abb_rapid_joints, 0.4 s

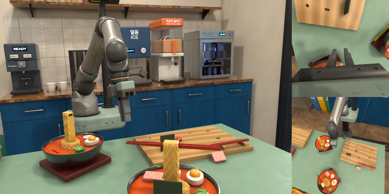R joints -31 35 -34 86 26 56 69, 642 84 1007, 18 5 -98, 96 19 18, 20. Torso joints 500. Base. Camera 1393 -101 1224, -93 32 -19, 33 94 -3
MoveAbsJ [-30.5,35.2,-34.5,85.6,25.7,56.1,68.8], vmax, fine, tool0;
g_MoveTo 20.4;
Set_torso [499.6];
Set_base [0.0,0.0,0.0];

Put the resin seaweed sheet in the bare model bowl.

MoveAbsJ [-23.6,40.2,-25.9,80.1,39.7,60.6,70.0], vmax, fine, tool0;
